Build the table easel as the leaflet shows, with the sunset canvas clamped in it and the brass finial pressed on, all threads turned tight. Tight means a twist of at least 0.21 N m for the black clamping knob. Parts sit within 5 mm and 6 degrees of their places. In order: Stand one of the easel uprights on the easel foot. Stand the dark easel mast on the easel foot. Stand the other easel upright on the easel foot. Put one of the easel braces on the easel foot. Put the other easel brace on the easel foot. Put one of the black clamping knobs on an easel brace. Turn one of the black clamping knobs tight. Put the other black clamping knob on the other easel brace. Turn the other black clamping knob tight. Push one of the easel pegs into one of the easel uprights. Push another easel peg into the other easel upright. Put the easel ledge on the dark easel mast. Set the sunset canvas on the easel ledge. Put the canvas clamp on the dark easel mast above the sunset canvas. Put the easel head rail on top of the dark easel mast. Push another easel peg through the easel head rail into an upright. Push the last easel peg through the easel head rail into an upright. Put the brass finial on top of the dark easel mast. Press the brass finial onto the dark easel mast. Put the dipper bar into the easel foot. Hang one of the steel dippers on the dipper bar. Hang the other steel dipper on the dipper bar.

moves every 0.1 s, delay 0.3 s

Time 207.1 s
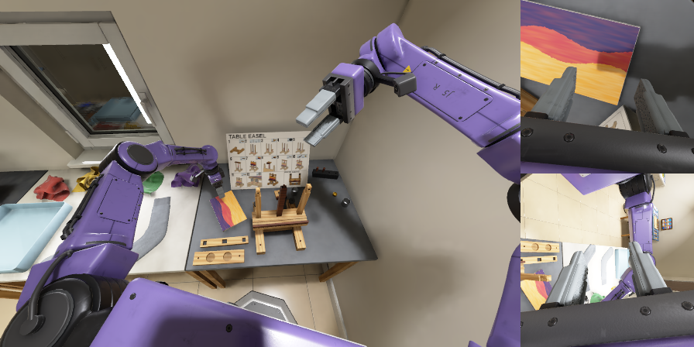C550 R518555317426532441464407494050e599551276 L449683370511597480452523585070e422577318

R439526522475522511500
R440535523482524504500
R442543522488525500500
R445549520496526497500
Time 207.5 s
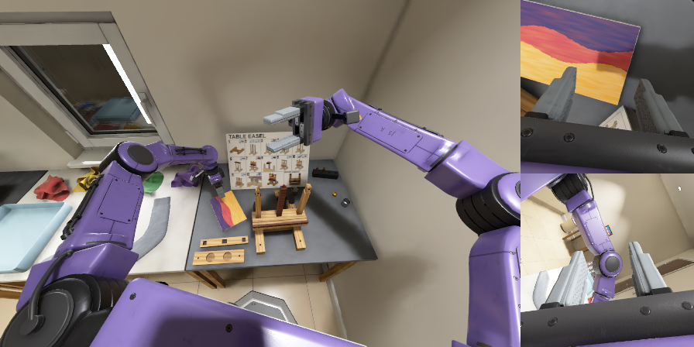C550 R498560323413490452492406534050e596564282 L449683370511597480452523585070e423577318

R447553517502527494500
R450556514510527490500
R452557511517528488500
R454556509523528485500
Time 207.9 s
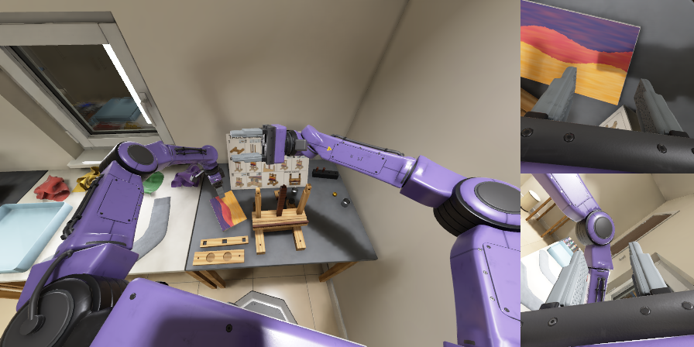C550 R477577331402487483504410544050e593570285 L449683370511597480452523585070e422577318

R457555507525529483500
R464558507519528481500
R471564507510527479500
R481570506499524478500
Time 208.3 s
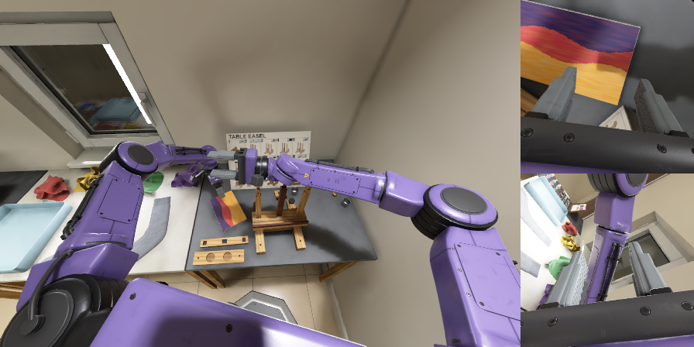C550 R460598334401503517500402520050e587581287 L449683370511597480452523585070e422577318

R490574504491521478500
R500578501484519479500
R508579498481518479500
R517577495479517478500
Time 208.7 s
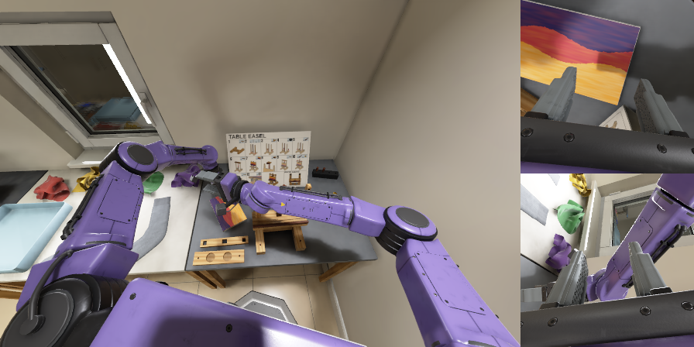C550 R451623337415528545479404520050e577599286 L449683370511597480452523585070e423577318

R524575493479517477500e478492506
R531572490479517476500e479495504
R535568487480517476500
R537559486483516477500
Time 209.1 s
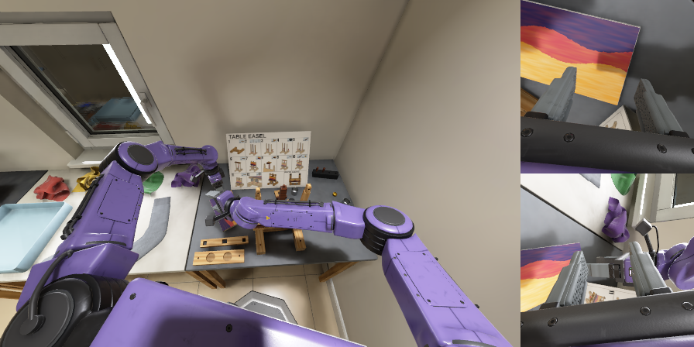C550 R456652335438560550463421549050e569598288 L449683370511597480452523585070e423577318

R534550488486514480500
R522538495491510486500
R509529502495505493500
R501517504
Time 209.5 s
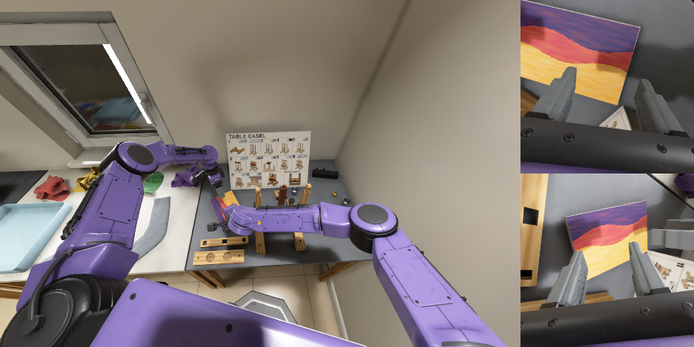C550 R469675330469585543457447573050e562598289 L449683370511597480452523585070e423577318

hold
hold
hold
hold
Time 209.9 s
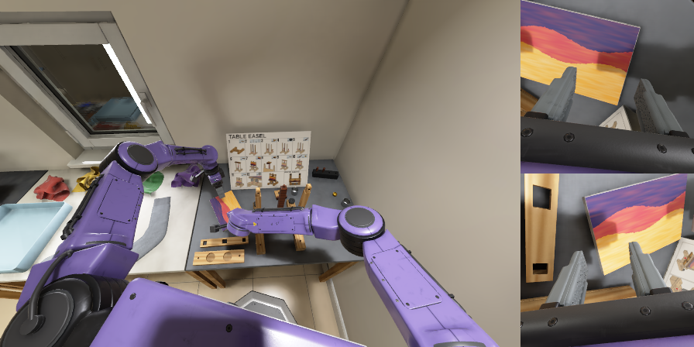C550 R471683331476588541457453577050e558600288 L449683370511597480452523585070e423577318

hold
hold
R500499501
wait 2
R500500500
hold
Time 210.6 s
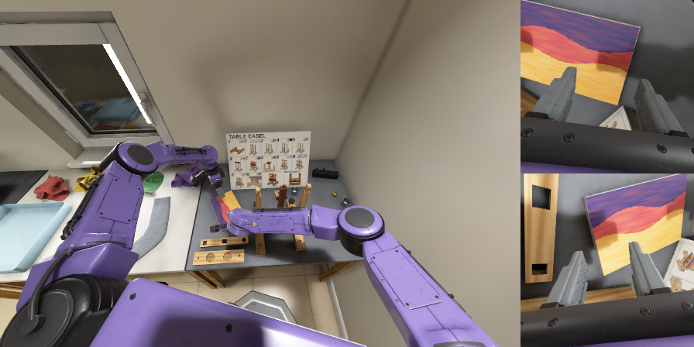C550 R471683331476588541457453577050e558600288 L449683370511597480452523585070e422577318

hold
R498508503500500499500 L501508498
R496516507 L503517497
R494522510 L504525495
R493523511 L504526496
R495520510500501500500 L503523496
R496515507 L502517497
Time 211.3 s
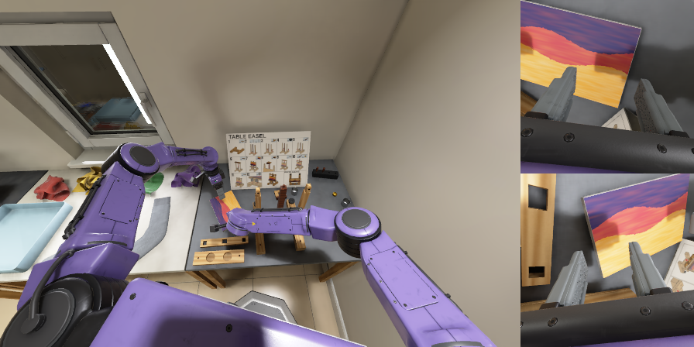C550 R470687333477588541456453577050e554603287 L450687369511597480452523585070e424581319

R498508504
L501503498
R499500502 L502500497
R497500504 L503500495
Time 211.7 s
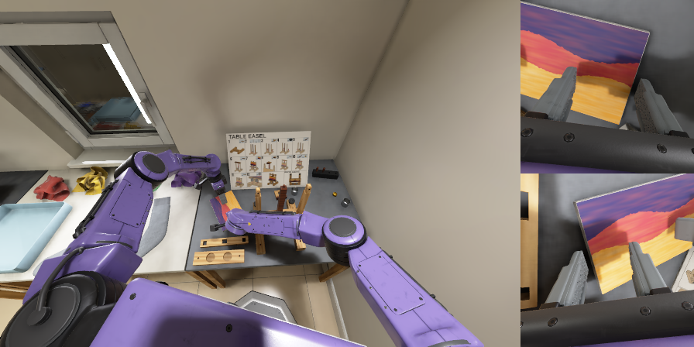C550 R468694337478589541457454577050e549607284 L451695368511597480452523585070e426586318

R495500507 L504500493
R495500508 L504500492
R496499508 L505501492
L505501492499501500500
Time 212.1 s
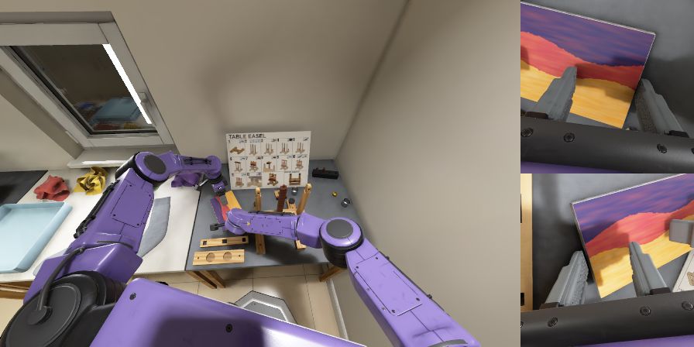C550 R468694338478589541457454577051e547607283 L451695367511597481452522585070e426585319

hold
hold
hold
R498485507 L505489492
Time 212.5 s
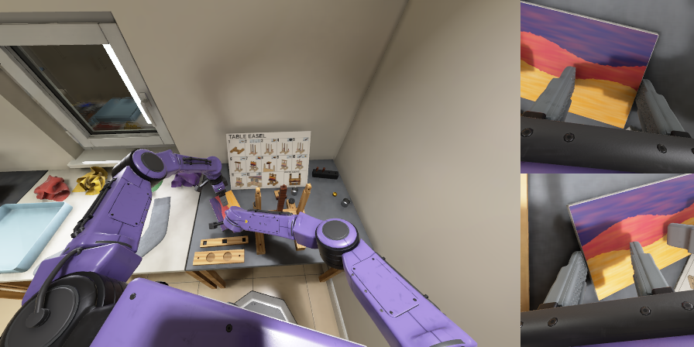C550 R467694338479590539456456578052e546607283 L451695367510598483452519586072e426583319

R497472506504499501500 L504476492496500498500
R494461504509496501500e514482511 L498464489495497493500
R489459500515493500500 L491462484494495487500
R486461498519491499500 L485464481493493483500
